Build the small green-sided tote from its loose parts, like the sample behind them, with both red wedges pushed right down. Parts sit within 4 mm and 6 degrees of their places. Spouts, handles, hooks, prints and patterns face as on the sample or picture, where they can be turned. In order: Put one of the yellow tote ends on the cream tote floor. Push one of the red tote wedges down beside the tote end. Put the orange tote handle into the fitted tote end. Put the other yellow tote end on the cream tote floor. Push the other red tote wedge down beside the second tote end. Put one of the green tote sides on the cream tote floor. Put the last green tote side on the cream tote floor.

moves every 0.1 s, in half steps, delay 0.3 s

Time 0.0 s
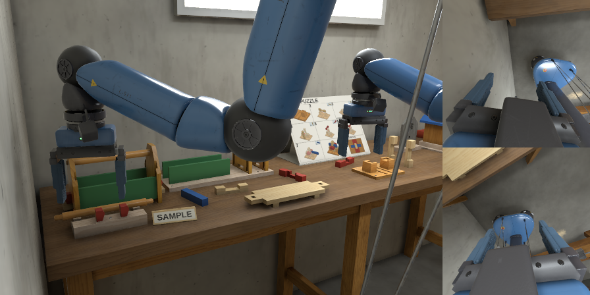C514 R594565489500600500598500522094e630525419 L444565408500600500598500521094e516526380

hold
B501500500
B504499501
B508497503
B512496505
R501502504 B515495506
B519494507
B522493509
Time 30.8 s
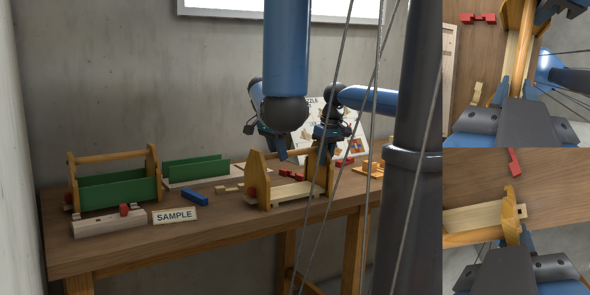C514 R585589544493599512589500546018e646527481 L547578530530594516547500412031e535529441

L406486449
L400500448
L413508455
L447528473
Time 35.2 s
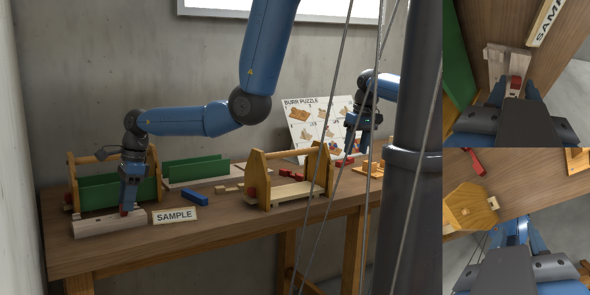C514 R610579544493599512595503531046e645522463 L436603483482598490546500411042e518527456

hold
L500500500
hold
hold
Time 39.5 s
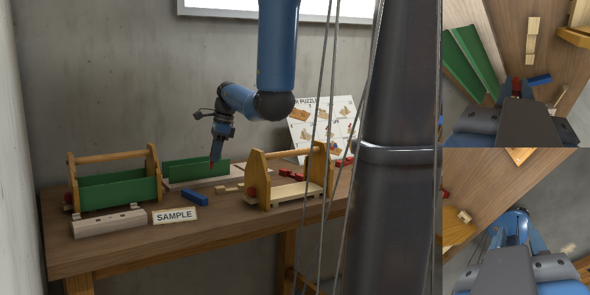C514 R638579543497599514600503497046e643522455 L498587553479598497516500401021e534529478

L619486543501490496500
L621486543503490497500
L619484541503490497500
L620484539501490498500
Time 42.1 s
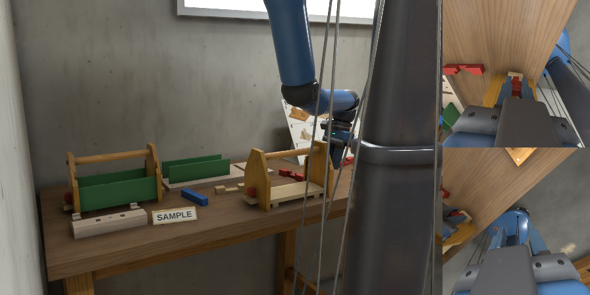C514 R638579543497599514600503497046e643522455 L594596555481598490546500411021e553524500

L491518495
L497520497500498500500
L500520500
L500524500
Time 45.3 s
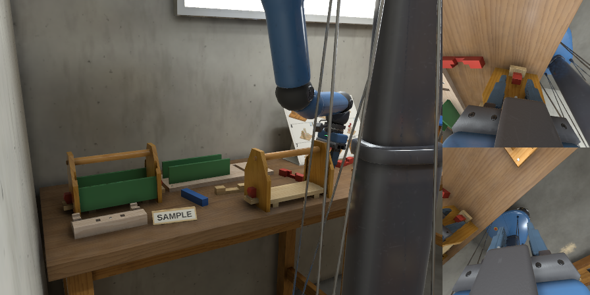C514 R638579543497599514600503497046e643522455 L589595556481598490548500412042e551525500

L463476575503490503500
L454480562503492503500
L444482547502494501500
L428484534503498497500
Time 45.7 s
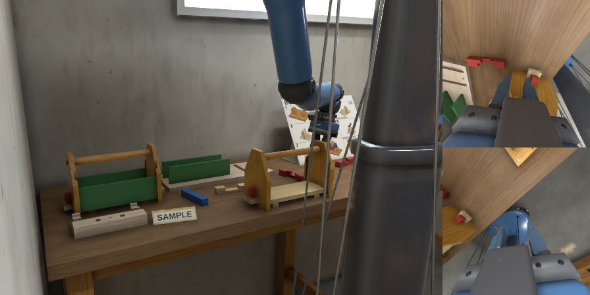C514 R638579543497599514600503497046e643522455 L582588574480597490556503417032e553521510

L413484528
L394486517503504497500
L379490508504506495500
L375492503504506493500
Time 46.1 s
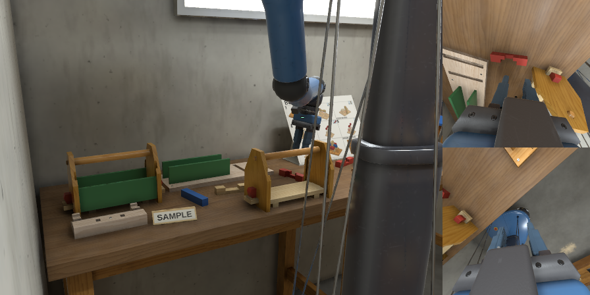C514 R638579543497599514600503497046e643522455 L564584581482598491557503418032e548521512

L373494501504506495500
L372496498502504494500
L374498499502504494500
L374500499504504495500
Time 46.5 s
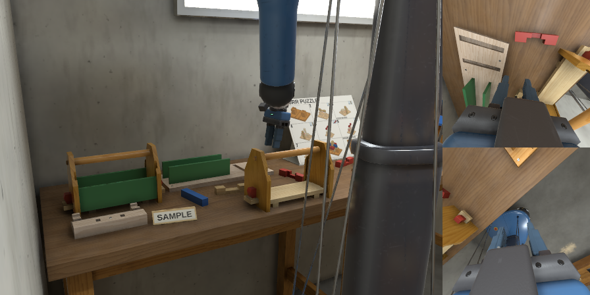C514 R638579543497599514600503497046e643522455 L540583582487599494554502416032e538524506

L372504496503504497500
L372504496503504497500
L374502497504504495500
L379500496504504495500
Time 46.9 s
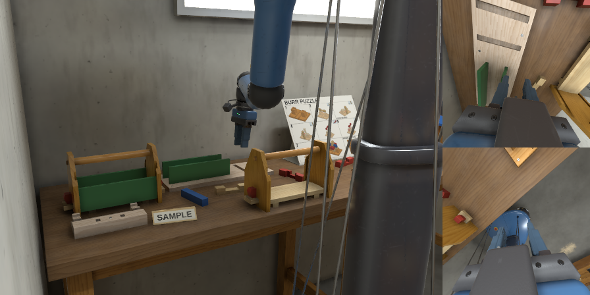C514 R638579543497599514600503497046e643522455 L511583581491600496552501414032e530525505

L383502495503504497500
L395502496501504496500
L407502497501502496500
L419502499503502497500
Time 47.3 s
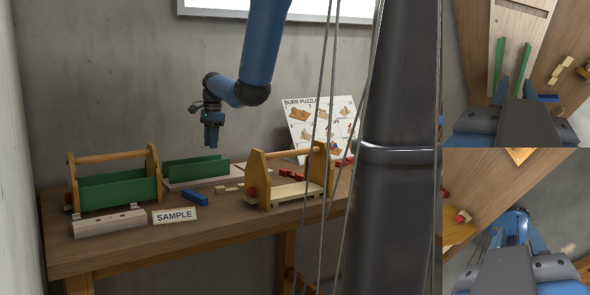C514 R638579543497599514600503497046e643522455 L484583580496600498549501413032e520523508

L432506498
L447510498501502498500
L461514498
L478516498
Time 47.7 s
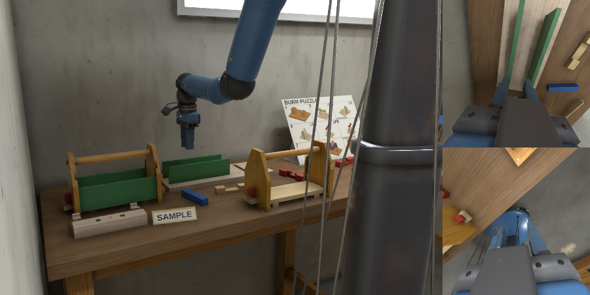C514 R638579543497599514600503497046e643522455 L466584579499600500548500412032e511519513

L490514499502500501500
L496508501
hold
hold
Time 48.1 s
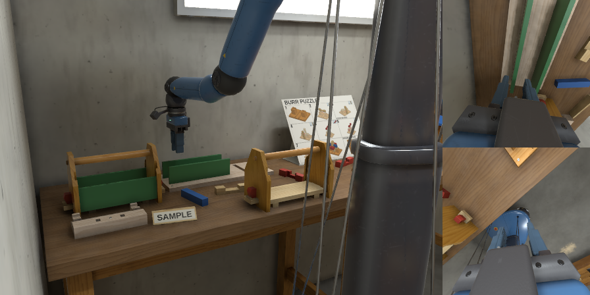C514 R638579543497599514600503497046e643522455 L460588579500600500547500412032e507517515

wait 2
L500512500
L502524501498500499500
L501530502
L499532502500500500468
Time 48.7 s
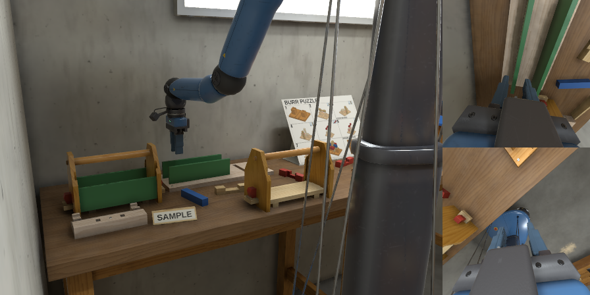C514 R638579543497599514600503497046e643522455 L459589579500600501547501412032e507516515

L500528500
L500520500
L500510500
hold
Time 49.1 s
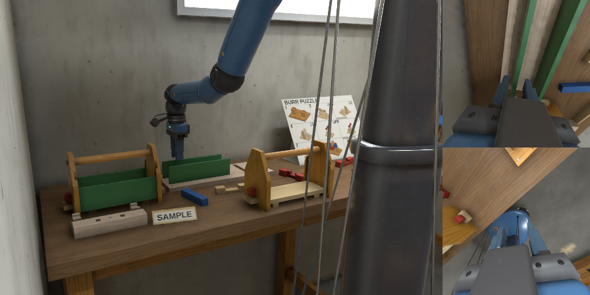C514 R638579543497599514600503497046e643522455 L460596579500600500547500412032e505515518

hold
hold
hold
L500484500
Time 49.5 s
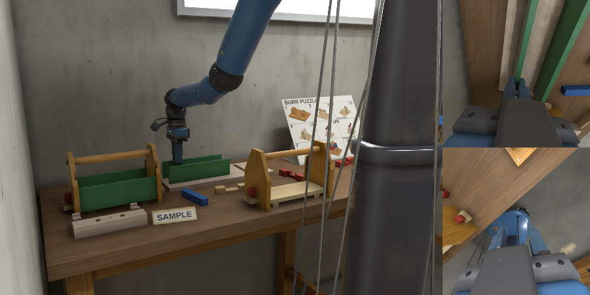C514 R638579543497599514600503497046e643522455 L460597579500600500547500412009e505514518

L502464501
L513442499500498500500
L528424495501496502500
L557414489501494502500
L582414481501492502500
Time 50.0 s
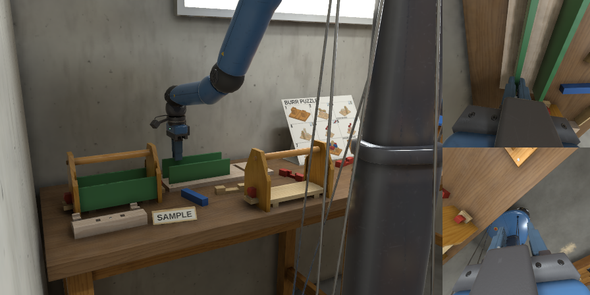C514 R637579543498599514600503497046e643522455 L461590579500600500547500412009e507516516

L600430469501494502500
L610450455
L614468446
L617482443499502498500
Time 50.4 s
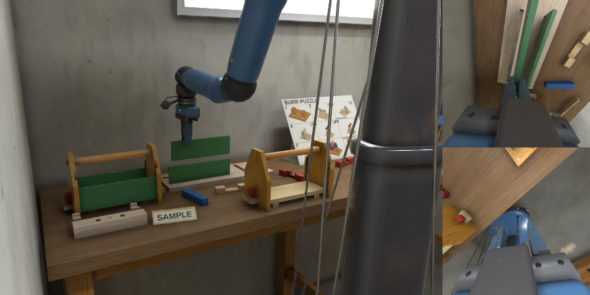C514 R638579543498599514600503497046e643522455 L474574576497600502551503414009e519523505

L618490441499504496500
L618494439499506496500
L618494439
L612494439497504497500
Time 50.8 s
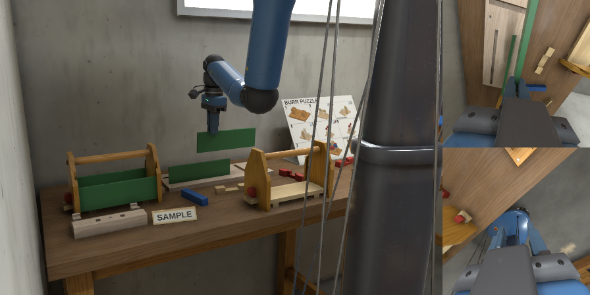C514 R638579543497599514600503497046e643522455 L503567563497600502550503414009e530528489

L596496443497504495500
L576500450497504495500
L550506462
L528510474
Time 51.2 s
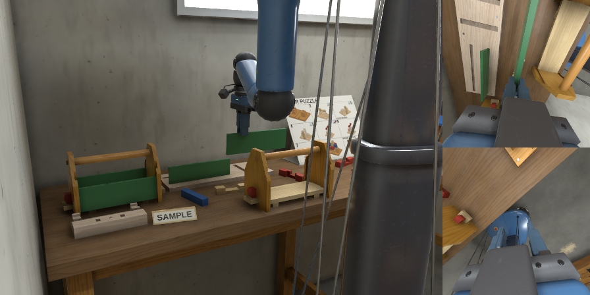C514 R638579543497599514600503497046e643522455 L526566550499600501547501412009e535529473

L512508487
hold
hold
hold
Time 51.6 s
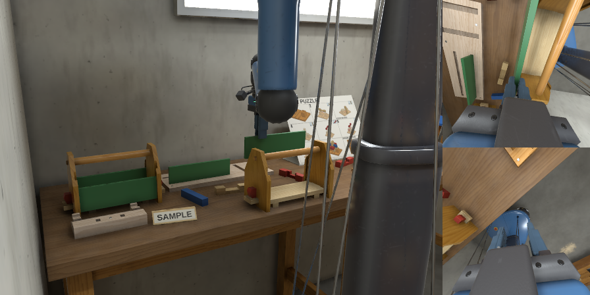C514 R638579543497599514600503497046e643522455 L534567544500600500546500411009e534528467

hold
L504500493
L508500486
L509498482
L509498482500502500500
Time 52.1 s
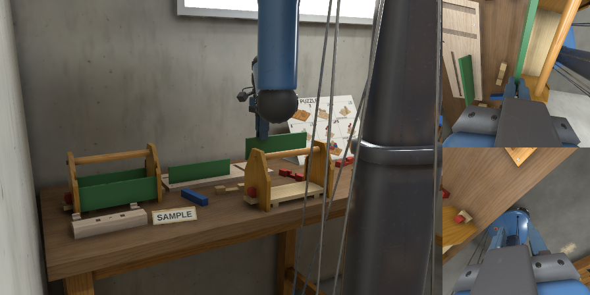C514 R638579543497599514600503497046e643522455 L534567544500600500547500411009e534528466

L509502484
L505504489
L502506494499500498500
L501510498
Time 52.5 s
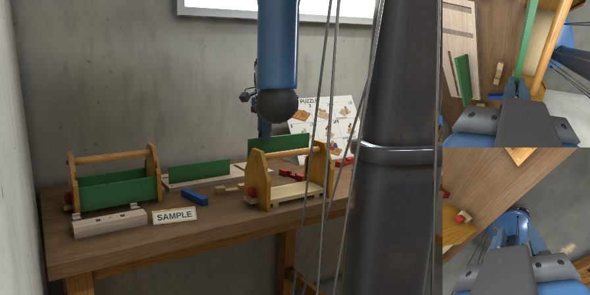C514 R638579543497599514600503497046e643522455 L536568540500600500546500411009e534527462

L501516498
L501522498
L500532500
L500544500
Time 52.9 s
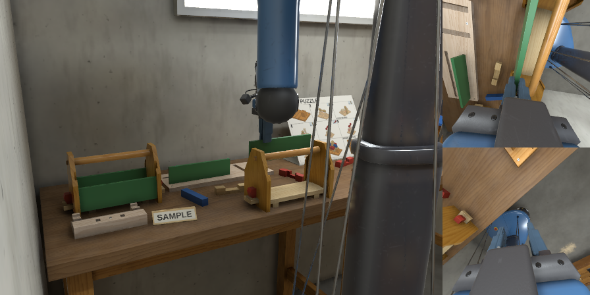C514 R638579543497599514600503497046e643522455 L536569539500600500546500411009e534527461

L500554500500500500500
L499562502
L499564502
L500560500
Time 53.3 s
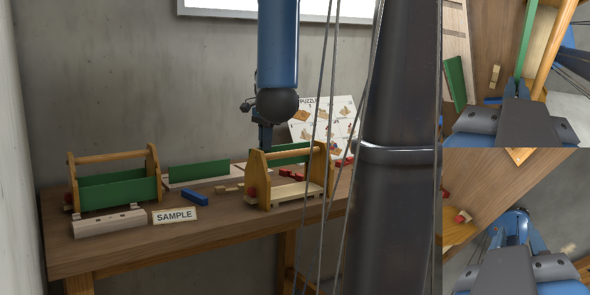C514 R638579543497599514600503497046e643522455 L536580539500600499546499411009e534527460

L500548500
L500534500500500500523
L500516500
hold
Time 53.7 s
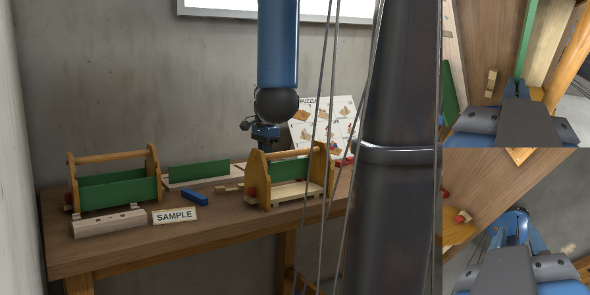C514 R638579543497599514600503497046e643522455 L536592539500600499546499411009e534527460

hold
L500500500
hold
hold
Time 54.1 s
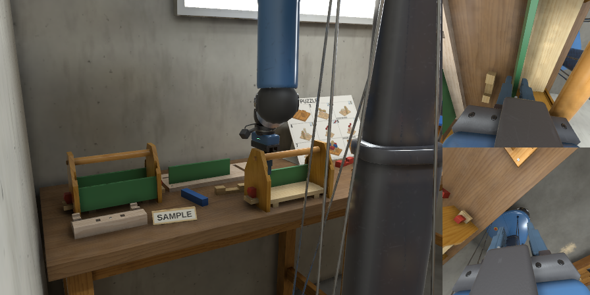C514 R638579543497599514600503497046e643522455 L536595540500600499546499411032e534527461

hold
L499484504
L493468509
L478456519
L457454530
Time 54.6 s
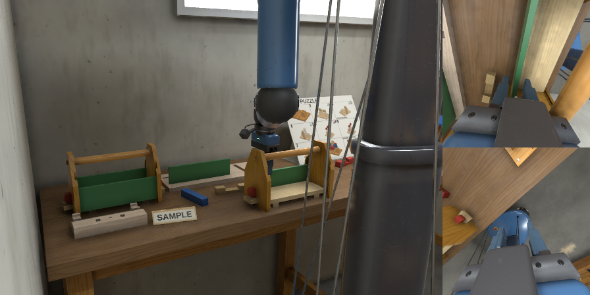C514 R638579543497599514600503497046e643522455 L536594540500600499546499411032e534527461

L425464540
L400478545
L385488543
L377494539501498502500
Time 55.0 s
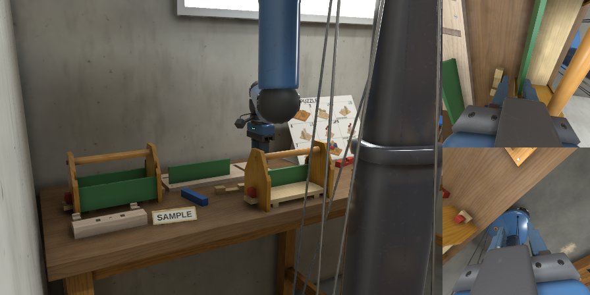C514 R638579543497599514600503497046e643522455 L529586545501600499546499411032e536528467

L376498535
L376500535
L379502533
L383504532
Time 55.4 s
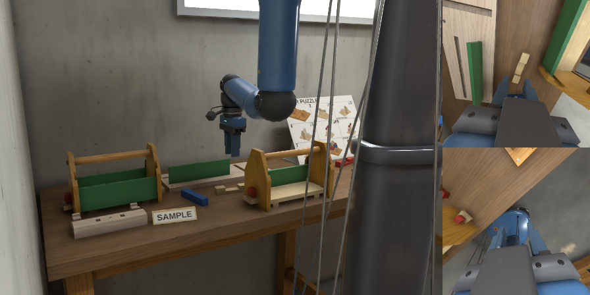C514 R638579543497599514600503497046e643522455 L503583554501600500547500412032e533529482

L399508528
L421514524501502502500
L453520514
L480522505
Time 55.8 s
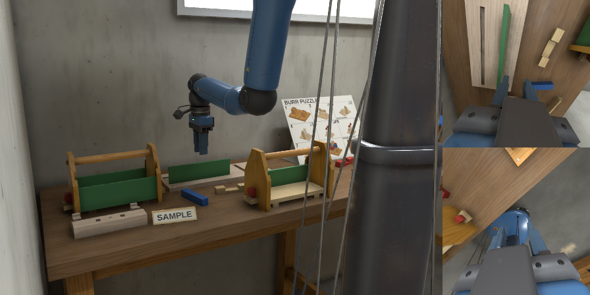C514 R638579543497599514600503497046e643522455 L475584562501600500547499412032e521526497

L494514500
hold
L502500501
hold
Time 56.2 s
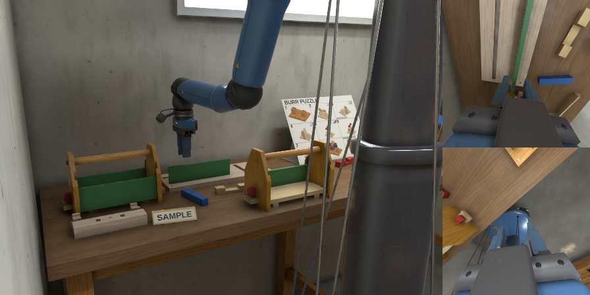C514 R637579543497599514600503497046e643522455 L468588563500600500546500411032e517524500

hold
hold
L500512500
L500524500500498500500
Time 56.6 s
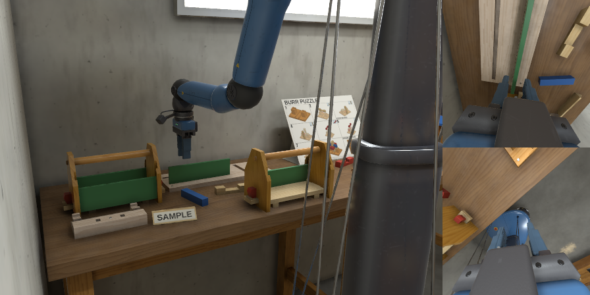C514 R638579543497599514600503497046e643522455 L468588564500600500546501411032e517525500

L498530499
L498530501501500498468
L499526502
L500520500500500500500
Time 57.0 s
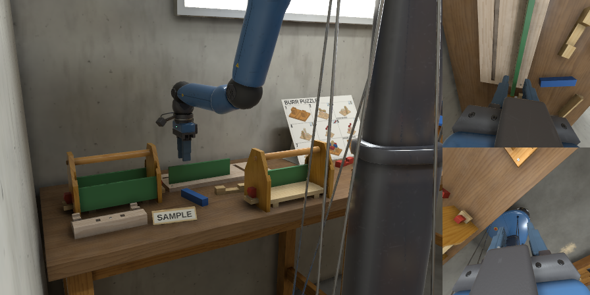C514 R638579543497599514600503497046e643522455 L468592564500600500547500412032e517524501

L501512498
hold
hold
hold
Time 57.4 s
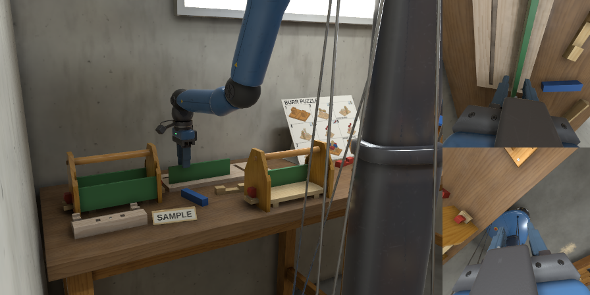C514 R638579543497599514600503497046e643522455 L467598564500600500547500412011e516524502

hold
L500482500
L504464499
L524452496504500501500
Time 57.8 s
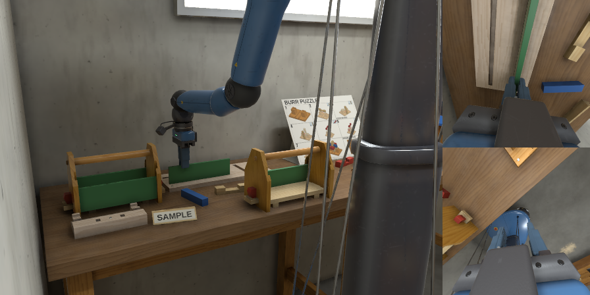C514 R638579543497599514600503497046e643522455 L468598564500600500547500412009e516524502

L546442490508500502500
L578440482511502505500
L604444477515502506500
L615444473515502506500
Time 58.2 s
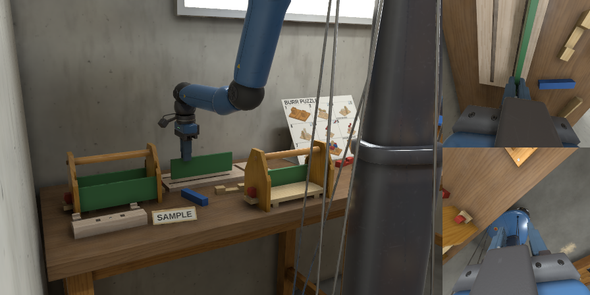C514 R637579543498599514600503497046e643522455 L473587563499600503547503412009e521526496

L617444474515502504500
L617448474517502505500
L619450475517504505500
L619452475519504505500
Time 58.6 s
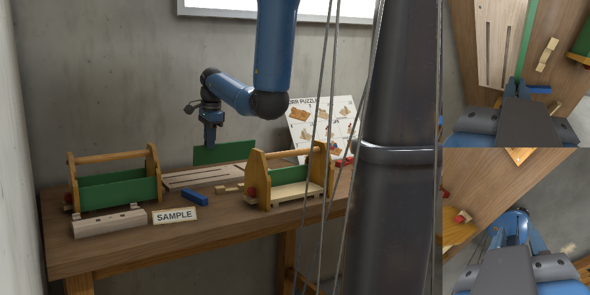C514 R638579543497599514600503497046e643522455 L500573557493598516545518412009e535529478

L619456473519504505500
L618456470518504503500
L616452470515502500500
L615448467507500496500
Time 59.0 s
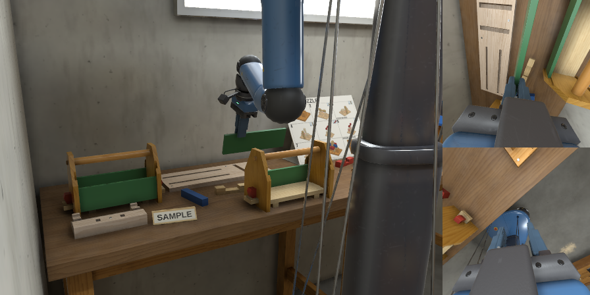C514 R638579543497599514600503497046e643522455 L526563551488595530541532415009e536526457

L612444462500500492500
L603448451492500490500
L591458440487498488500
L562482426481498486500
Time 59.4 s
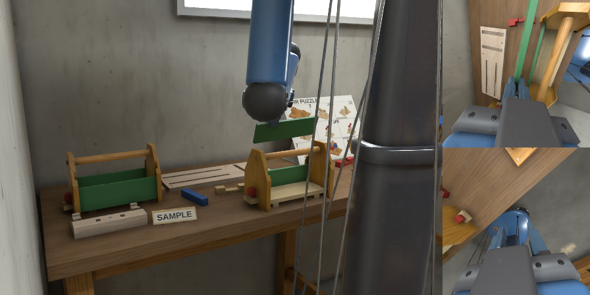C514 R638579543497599514600503497046e643522455 L551551542491594534542535416009e524525455

L530512415477498487500
L494544407471498492500
L467566408471498494500
L456572428474498495500
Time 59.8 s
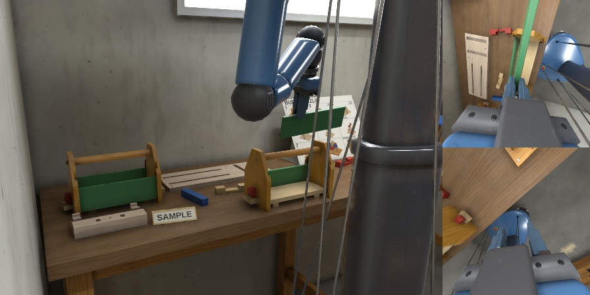C514 R638579543497599514600503497046e643522455 L562548528498598522545521413009e518525458

L457566453480500499500
L468548481488500499500
L479530500496500501500
L490514506
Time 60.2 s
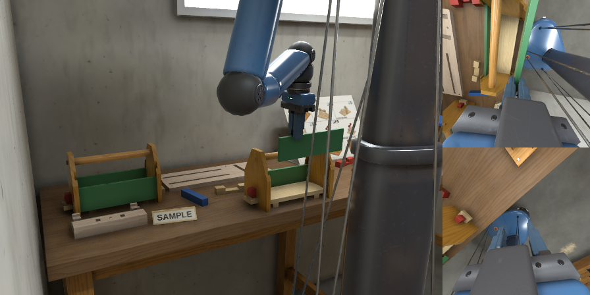C514 R637579543498599514600503497046e643522455 L552565511501600501546501411009e513519443

L497504503500500500500
hold
hold
L495498505
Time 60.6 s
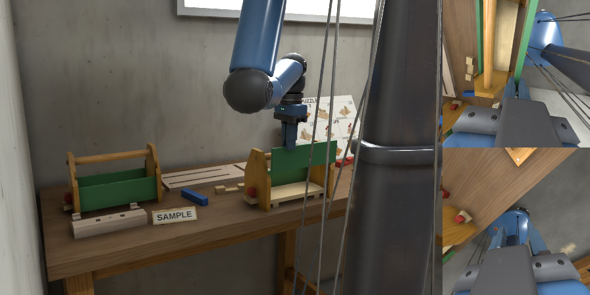C514 R638579543497599514600503497046e643522455 L550568512501600500546500411009e516518440

L491498512502502501500
L491498516
L493500519
L494500515500498500500
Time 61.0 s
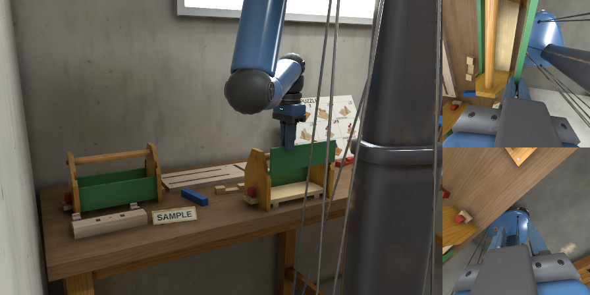C514 R638579543497599514600503497046e643522455 L549567514500600501546501411009e518519440

L493502509
L497506503
L499510502
L499516502
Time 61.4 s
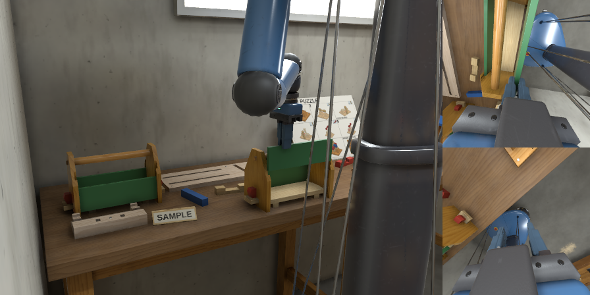C514 R638579543497599514600503497046e643522455 L548568516500600501546500411009e521520441

L500522500
L500532500
L501544498
L501554498
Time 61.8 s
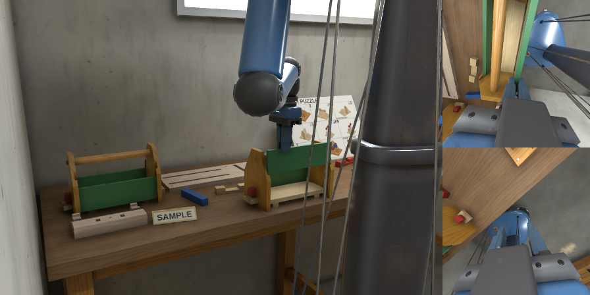C514 R638579543497599514600503497046e643522455 L548571516500600501546501411009e521520441

L501562498
L501564498502502499500
L500560500
L500548500500500500500
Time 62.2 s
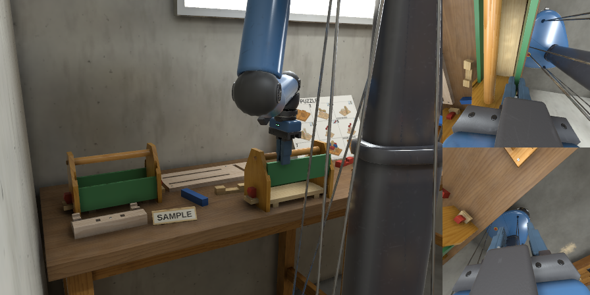C514 R638579543497599514600503497046e643522455 L548585516500600501546501411009e521519441

L500534500498500499523
L500516500
hold
hold
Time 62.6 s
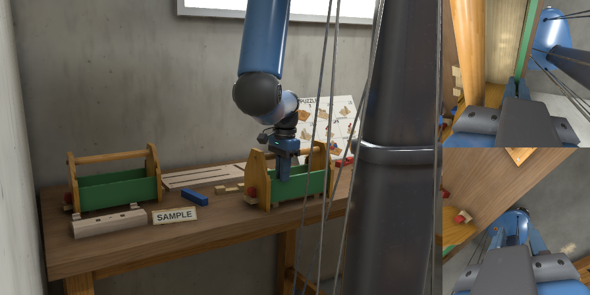C514 R638579543497599514600503497046e643522455 L548595516501600501546501411009e521520442

hold
hold
hold
hold
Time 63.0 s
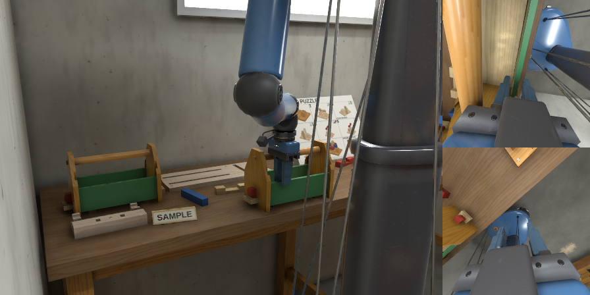C514 R638579543497599514600503497046e643522455 L548595516501600501546500411032e521520442

L503484497
L505468489500498500500
L511456474496484501500
L517452459489466501500
L512462447483450502500
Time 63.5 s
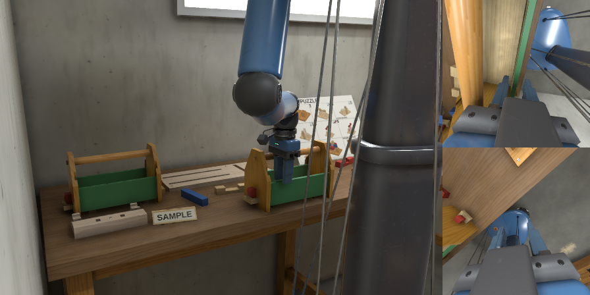C514 R638579543497599514600503497046e643522455 L548592515501600501547501411032e520519441

L502476440481442503500
L484490438481438507500
L467498437485436510500
L457504436494436515500
